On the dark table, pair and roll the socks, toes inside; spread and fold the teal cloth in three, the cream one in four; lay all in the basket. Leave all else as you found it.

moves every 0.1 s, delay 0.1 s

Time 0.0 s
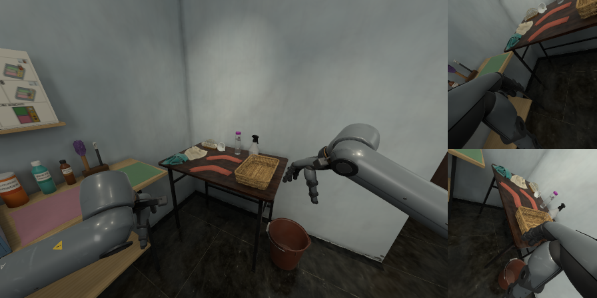C521 R562574357499600500470500596096t517487622i529606624m506607625r482607621e620567270 L441591335499600500531501405096t517513622i529394623m506393625r482393621e380572257 E483521

hold
R500498500 L500498500
R500493500e500493500 L500493500e500493500
R500487500e500486500 L500487500e500486500
R500481499e500482500 L500481500e500482500
R500477499e500479501 L500477499e500479501
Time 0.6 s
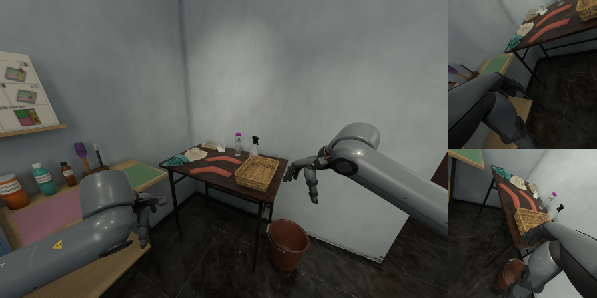C521 R562573357499600500470500596096t517487622i529606624m506607625r482607621e620567270 L441590335499600500531500405096t517513622i529394623m506393625r482393621e381572257 E483521

R500478500e500480501 L500478500e500480501
R500481500e500482501 L500480500e500483500
R500481500e500482501 L500481500e500482500
R500483500e500483500 L500484500e500483500
R500484500e500484500 L500484500e500484500
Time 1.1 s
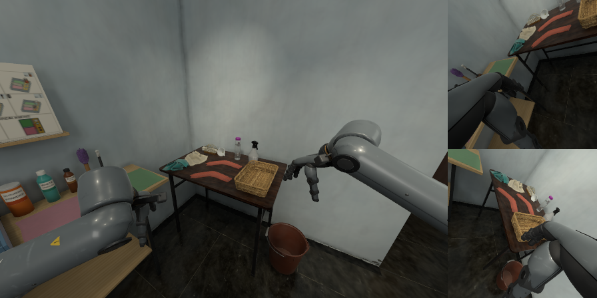C521 R562571357499600500470500596096t517487622i529606624m506607625r482607621e620567271 L441588335499600500531501405096t517513622i529394623m506393625r482393621e381571257 E483521

R500484500e500484500 L500483500e500484500
R500483500e500483500 L500483500e500483500
R500483500e500483500 L500483500e500483500
R500483500e500483500 L500483500e500483499
R500481500e500481500 L500481500e500481499
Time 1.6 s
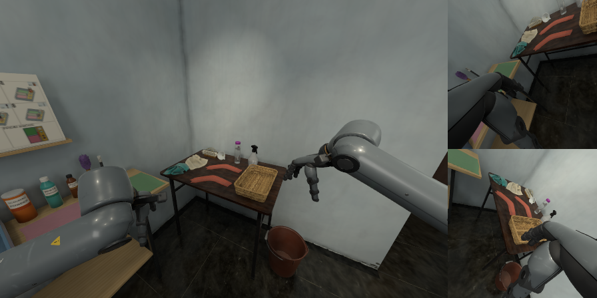C521 R562572357499600500470500596096t517487622i529606624m506607625r482607621e620567271 L441589335499600500531501405096t517513622i529394623m506393625r482393621e381572257 E483521

R500479499e500478500 L500479499e500479500
R500481499e500481500 L500481499e500481500
R500482500e500482500 L500482500e500482500
R499482500e500481500 L500482500e500481500
R500485500e500483499 L500486500e500483499
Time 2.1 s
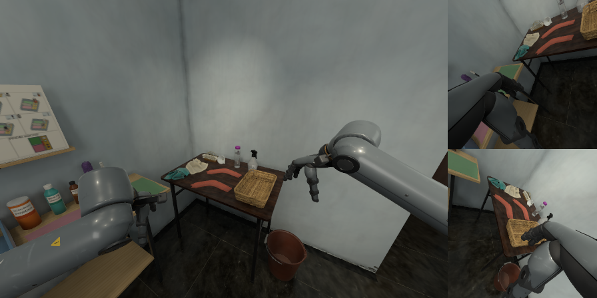C521 R562572357499600500470500596096t517487622i529606624m506607625r482607621e620567271 L441589335499600500531501405096t517513622i529394623m506393625r482393621e381572257 E483521

R500491500e500489498 L500492500e500488498
hold
R500501500
hold
hold
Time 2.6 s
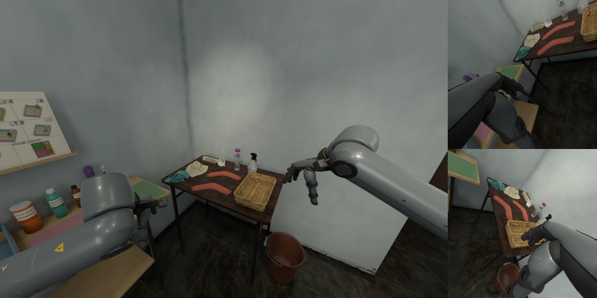C521 R562575357499600500470500596096t517487622i529606624m506607625r482607621e620568270 L441592335499600500531500405096t517513622i529394623m506393625r482393621e381572256 E483521

hold
B502500501
B507500503
B515500506
B524500509
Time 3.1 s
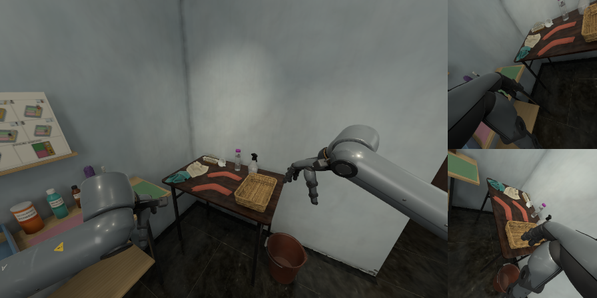C521 R562574357499600501470499596096t517487622i529606624m506607625r482607621e620568270 L441591335499600501531501405096t517513622i529394623m506393625r482393621e381572257 E483521

B533500512
B541501516
B548501519
B553501519
B558501519
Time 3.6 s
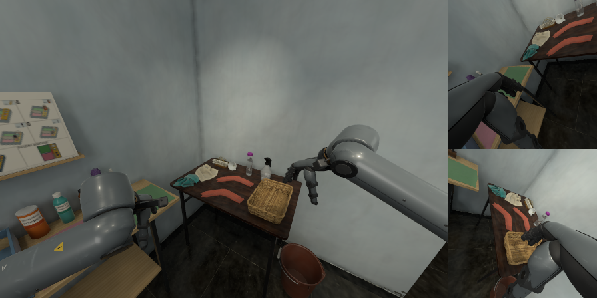C521 R562574357499600500470499596096t517487622i529606624m506607625r482607621e621568267 L441591335499600501531501405096t517513622i529394623m506393625r482393621e382572255 E483521

R499500501 B562501522
L499500500 B566502524
B568502525
B568502524
B568501522
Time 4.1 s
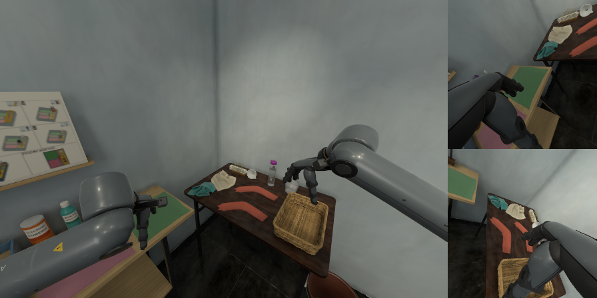C521 R562574357499600500470500596096t517487622i529606623m506607625r482607621e621568265 L441592335499600500531500405096t517513622i529394623m506393625r482393621e382572253 E483521

B567501523
B564501523
B560502523
B556501520
B552501518
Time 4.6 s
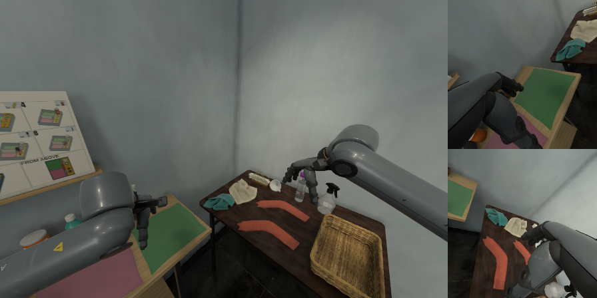C521 R562574357499600500470500596096t517487622i529606623m506607625r482607621e620567270 L441592335499600500531500405096t517513622i529394623m506393625r482393621e381572256 E483521

R501499499 L501499499 B544501515
B537501514
B529501509
B522500506
B513500503
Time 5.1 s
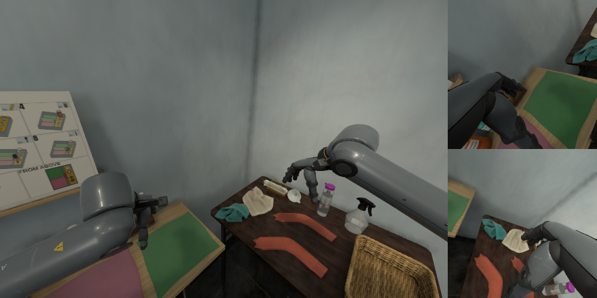C521 R562574357499600500470500596096t517487622i529606623m506607625r482607621e620567268 L441592335499600500531500405096t517513622i529394623m506393625r482393621e381572255 E483521

B506500501
B503500495
B506500485
B512500473
R501502502 L501501503 B517500463
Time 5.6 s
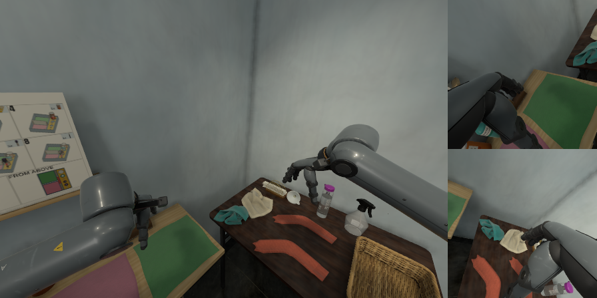C521 R562574357499600501470499596096t517487622i529606623m506607625r482607621e619568272 L441591335499600501530501405096t517513622i529394623m506393625r482393621e380572256 E483521

B522499453
B525499444
B529499437
L501500500 B531498431
R501500500 B534498424
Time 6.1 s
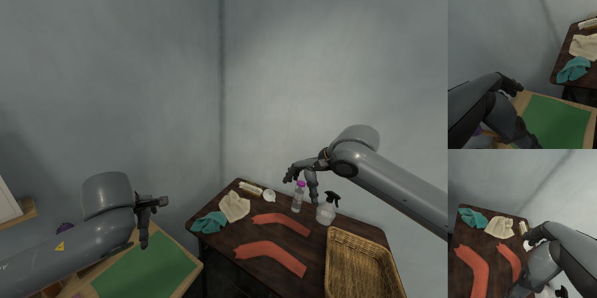C521 R562574357499600500470500596096t517487622i529606623m506607625r482607621e619568272 L441591335499600501531501405096t517513622i529394623m506393625r482393621e380572252 E483521

B535497421
B536497421
B536497420
L501499499 B536497421
B536497423
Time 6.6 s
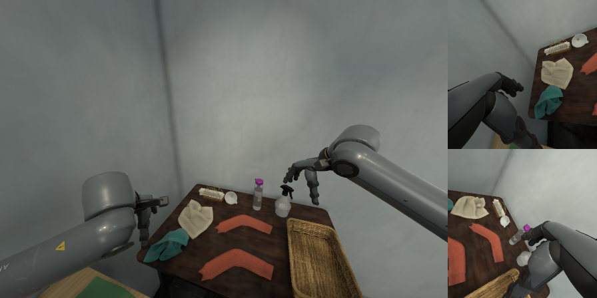C521 R562574357499600500470500596096t517487622i529606623m506607625r482607621e619568272 L441591335499600500531500405096t517513622i529394623m506393625r482393621e380572251 E483521

B534497429
B531497434
B528498441
R500499498 L500499498 B525498449
B520498458
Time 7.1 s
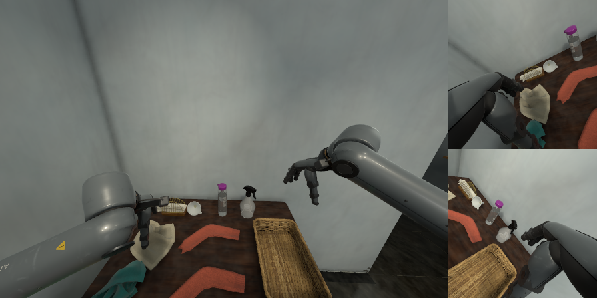C521 R562574357499600500470500596096t517487622i529606623m506607625r482607621e619568271 L441591335499600500530500405096t517513622i529394623m506393625r482393621e380572253 E483521

R499499500 B516499465
B512499476
R499499499 L499499498 B508499485
R498499499 L498499498
hold
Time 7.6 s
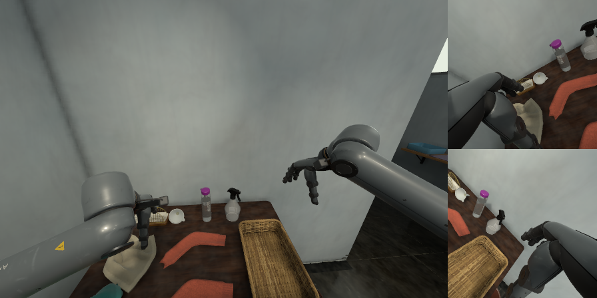C521 R562574357499600500470500596096t517487622i529606623m506607625r482607621e619568270 L441591335499600500531500405096t517513622i529394623m506393625r482393621e381572256 E483521

hold
hold
hold
hold
hold
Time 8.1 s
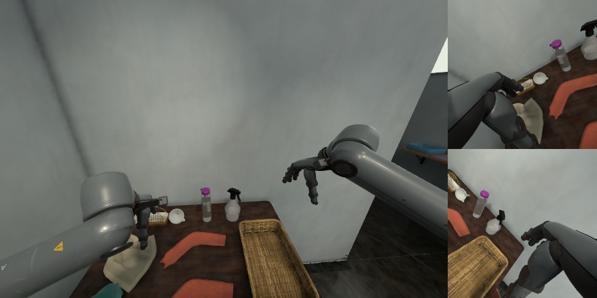C521 R562574357499600500470500596096t517487622i529606623m506607625r482607621e620568270 L441591335499600500531501405096t517513622i529394623m506393625r482393621e380572256 E483521

hold
B500500500 E502503
E514522
E534552
E553582
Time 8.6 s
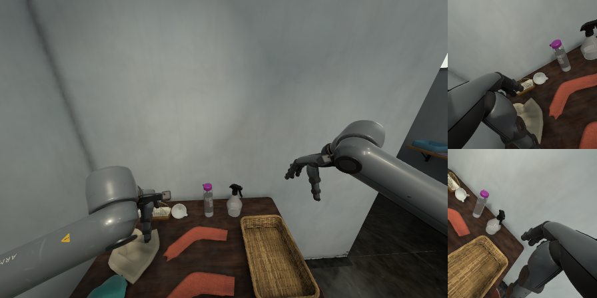C524 R566573355499600500473500596096t517487622i529606623m506607625r482607621e621567267 L444590337499600500528501404096t517513622i529394623m506393625r482393621e381571260 E484524

E565600
E562596
E546572
hold
hold
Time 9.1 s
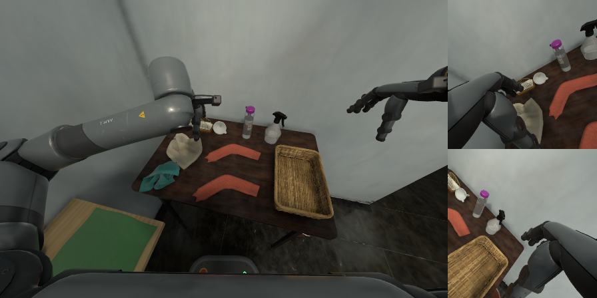C551 R600564334499600500504500600096t517487622i529606623m506607625r482607621e626558233 L479581353499600501497501400096t517513622i529394623m506393625r482393621e396562299 E502552

hold
hold
hold
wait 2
R497505502t500501500i500499500m500499500r500499500 L500504501t500497501i500501501m500501500r500501500
R492511505501499500500t500502501i500498501m500497500r500497500 L501508502501499500500t500493502i500504501m500502500r500504500
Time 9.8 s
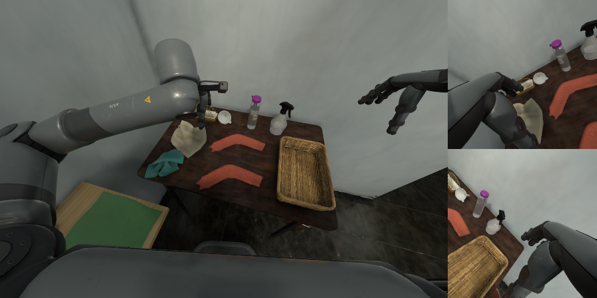C552 R601564333499600501505500600096t517487622i529606624m506607625r482607621e626557232 L480581354499600501496501400096t517513622i529394624m506393625r482393621e397562300 E503553

R486519510t500503501m500498500r500497500 L502515505501497500500t500499500i500501500m500501500
R481527514501498500500t500505501i499495501m500498500 L503522507501496500500t500494501i500504501m500505500r500505500
R476534517502497500500t500505501i500496501m500499500r500496500 L504528508502496500500t500498500m500502500r500502500
R473538518503497500500t500508502i500497501m500499500r501494500 L505531509502496500500t500496500i499506500m500505500r500505500
R472539519503497500500t500503500i500498500m500498500r500499500 L505531510502495499500t500497500m500505500r500505500
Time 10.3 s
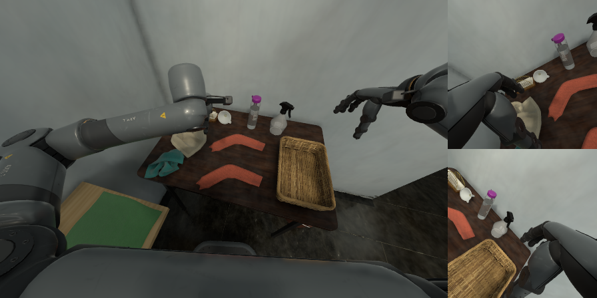C552 R592579340500600502501498600092t517494623i528601625m506604625r483601621e627555233 L482593357499600503502503400091t517506623i528400625m506397625r483399621e399566300 E503553

R472539519503498500500t500504500i500496500m500492500r500496500 L505531509502495499500t500495500i500504500m500505500r500505500
R474538518503498501500m500490500r500495500e499491522 L505531509503495500500t500496500i500504500m500505500r500505500
R475536518503498501500t500503500i500497500m500494500r501494500e499523524 L504529509503495500500t500495500i500505500m500505500r500505500e505507501
R474537519503497501500t500504500i500496500m500495500r500495500e496545527 L505529508502495500500t499495500i500505500m500505500r500505500e508511501
R472539520503497501500i500495500m500495500r500495500 L506530509502495500500t499495500i500505500m500505500r500505500
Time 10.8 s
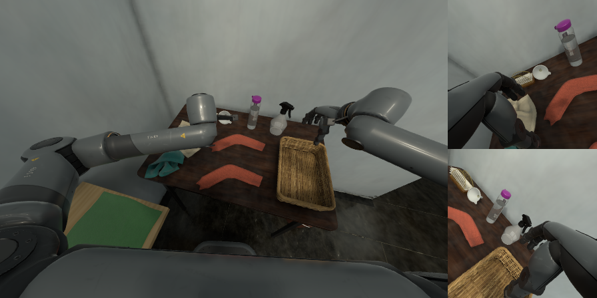C552 R577600350500600507497493600080t517499624i528595625m506595625r483594621e627552244 L484610362499600507511508401076t517499623i528408625m506405624r483407621e403573301 E503553

R471540520503497500500t500504500i499492500m500495500r500495500 L505532509502496500500t500495500i499505500m500505500r500505500
R471539520503497500500t499505500i500496500m500495500r500495500 L504531509502496500500t500495500i499505500m500505500r500505500
R471538519503497500500i500497500m500495500r500495500 L504532509502495500500t500495500i499505500m500505500r500505500
R472539519503497500500t500505500i500495500m500495500r500495500 L505532509502495500500t500495500i499505500m500505500r500505500
R473539520502498501500t500508500i499491500m500495500r500495500 L505531509503495500500t500495500i499505500m500505500r500505500e513511501
